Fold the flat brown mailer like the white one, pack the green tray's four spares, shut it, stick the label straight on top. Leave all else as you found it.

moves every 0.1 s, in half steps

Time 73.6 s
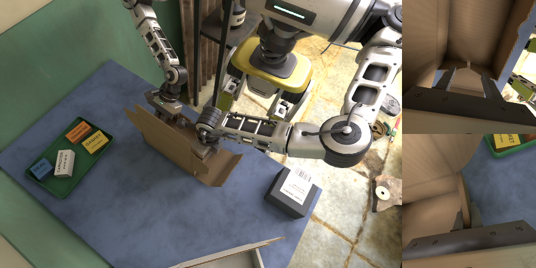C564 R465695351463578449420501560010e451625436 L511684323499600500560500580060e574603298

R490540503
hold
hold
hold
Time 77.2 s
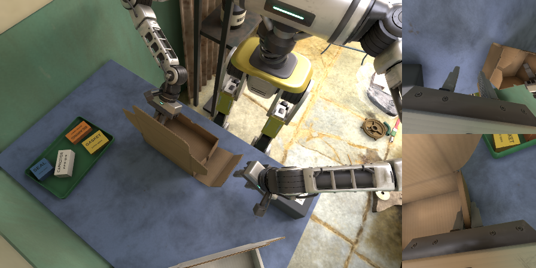C564 R465695351463578450420501560010e451625436 L538685303462589527428454552048e626609291

L428518545523500529500e476548511
L436516542522500531504e484552516
L445510539522498533500e491556521
L451504536520500531500e493554523
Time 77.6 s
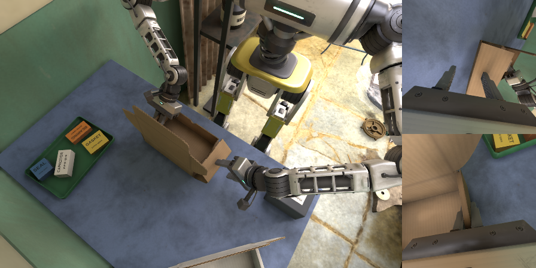C564 R465695351463578450420501560010e451625436 L524687312444572541442430542060e622620295

L456494531514500518500
L458486531503500504497
L456482527487494492500
L459482521475486487495
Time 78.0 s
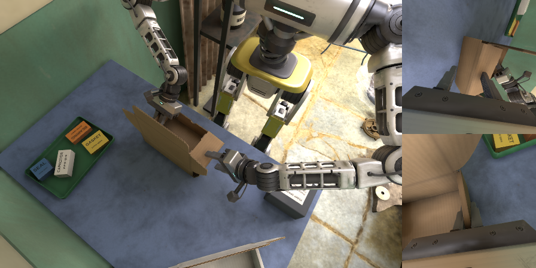C564 R465695351463578450420501560010e451625436 L516685318438565544447424538057e616622295

L462484517472486484500
R492514501497500506500 L468490514470488482494
L475498507468488482500
L484506502468486484496
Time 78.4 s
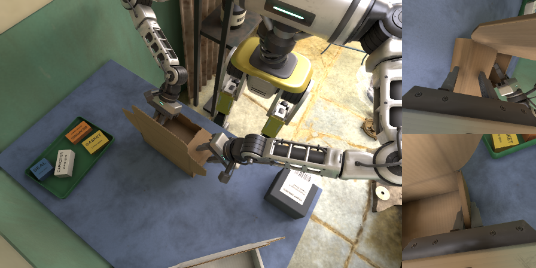C564 R465695351462578450421501561010e451625436 L509682322444581519434443549046e604612291

L490512497466488484500
L493514491466490484497
L495518489466490486500
L495522489465490488500
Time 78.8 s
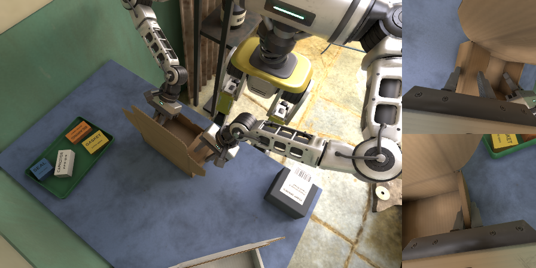C564 R465695351462578450421500561010e452625436 L507684322453588493425464555039e594613293

L493526489463492487500
L493528489463494487496e443510523
L497528490463494491500e446512525
L498528488463494493491
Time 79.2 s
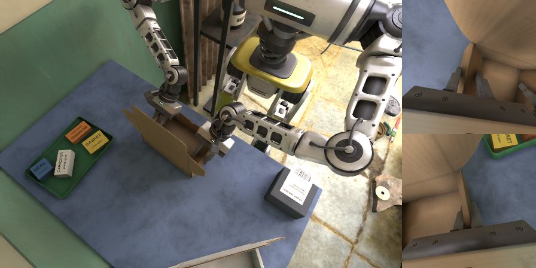C564 R465695351462578450421500561010e451626436 L506689320460586467420485558035e583616298

L500528488464496495500
L497530490468498498500
L501526492480500497500
L503522492492500497490
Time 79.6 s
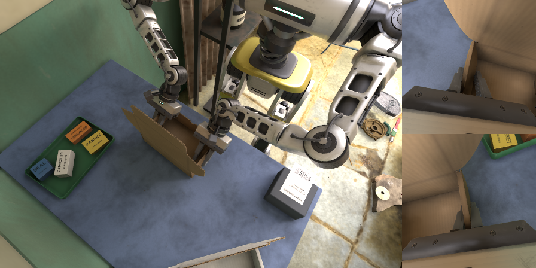C564 R465695351462578451421500561010e451625436 L506692318461576448419499559026e576620303

L507518493500500498474
L505518495
L505516495
L507516493
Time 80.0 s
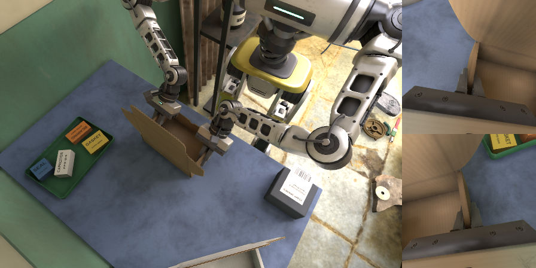C564 R464695351461578451421500561010e451625436 L507692317461576449420499560008e577619302

hold
L507514493500494498500
hold
hold
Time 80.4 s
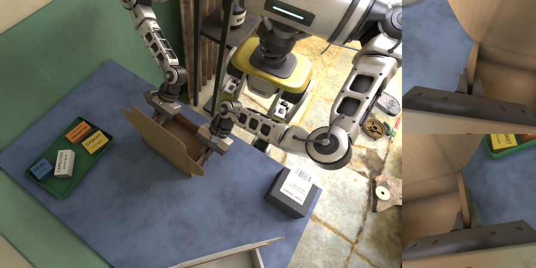C564 R464695351462578451421500561010e451625436 L507692317461576448420500561008e577619302

L507522493500494498509
L507532493
L507540493e499516510
L507550493502496498509e497520512
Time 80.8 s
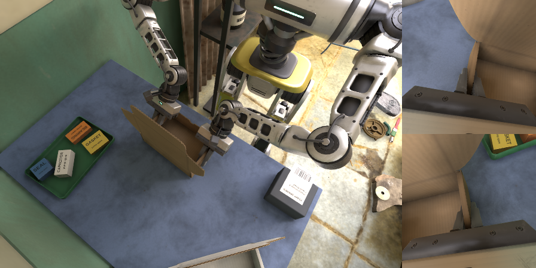C564 R464695351462578451421500561010e451625436 L507693317460575448420499560010e577620303

L507554493502496496500
L507548493
hold
L507544493
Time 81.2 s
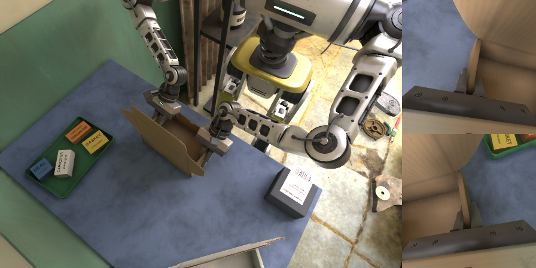C564 R464695351462578450421500561010e451625436 L507695317462577449420499560010e577620303

hold
hold
hold
hold
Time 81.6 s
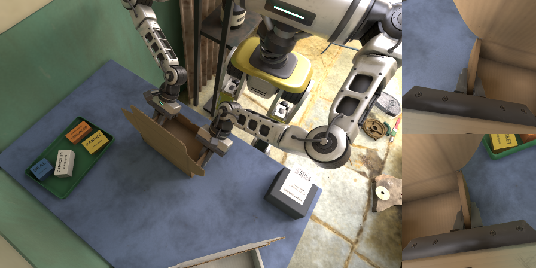C564 R464695351462578450421500561010e451625436 L507695317462577449420499559010e577620303

hold
hold
R498504500 L504520497498500500500
R497496496 L504500499
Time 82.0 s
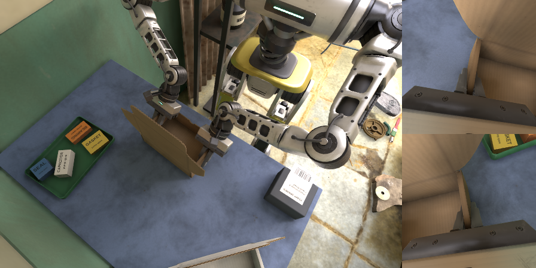C564 R464695351462578450421500561010e451625436 L507695317462577449420499560010e577620303

R503492480496492503500 L515496494498496500500
R509494463498488504500 L526496483498490500500
R519500442500482500500e501518462 L542500473500482498500e522496489
R526502425500476500500e502520450 L553502466500476498500e528496485
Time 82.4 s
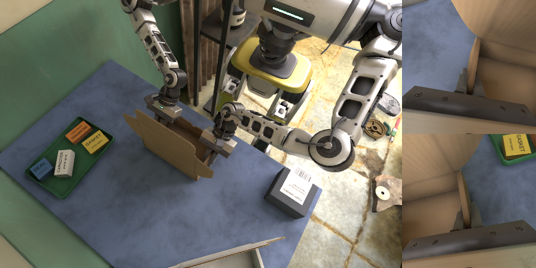C564 R467694343466577446415500553010e451627432 L513694314466576445415500553010e580620301

R531502417500474500500e505524442 L557502463500474498500e532498486
R533502417500474500500 L559502465502474498500e534500486
R533500415500474500500 L557500465502472500500e536502486
R535500416500474502500 L555500467500472500500e534504490
